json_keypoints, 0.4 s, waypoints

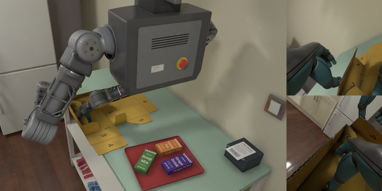R 326 200 14, 2 4 -100, 98 22 3, 96, tips 12 -11 123, 20 98 126, 2 107 124, -13 104 122. L 455 203 135, 32 -48 -82, -45 68 -58, 39, tips 17 -25 124, 21 -79 125, 4 -79 125, -13 -80 122. Base. Camera -738 481 865, 73 -43 -53, -48 -87 5
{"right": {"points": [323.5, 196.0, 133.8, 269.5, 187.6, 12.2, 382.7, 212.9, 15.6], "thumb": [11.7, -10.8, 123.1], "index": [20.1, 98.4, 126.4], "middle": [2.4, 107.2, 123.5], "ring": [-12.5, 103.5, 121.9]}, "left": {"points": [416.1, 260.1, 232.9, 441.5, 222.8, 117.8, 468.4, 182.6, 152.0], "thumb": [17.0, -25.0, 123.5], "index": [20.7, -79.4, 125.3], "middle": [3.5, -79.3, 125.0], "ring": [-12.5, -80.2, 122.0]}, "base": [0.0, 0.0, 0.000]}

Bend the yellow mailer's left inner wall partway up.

{"right": {"points": [320.7, 189.9, 115.1, 271.1, 182.2, -5.6, 372.4, 204.7, -4.1], "thumb": [14.8, -6.2, 125.1], "index": [21.2, 101.1, 125.4], "middle": [3.5, 102.3, 125.5], "ring": [-12.5, 103.9, 121.5]}, "left": {"points": [413.9, 260.7, 224.5, 436.3, 227.1, 106.2, 468.5, 179.3, 146.8], "thumb": [16.6, -12.9, 124.4], "index": [20.6, -79.2, 125.3], "middle": [3.6, -79.4, 124.9], "ring": [-12.5, -80.3, 122.0]}}
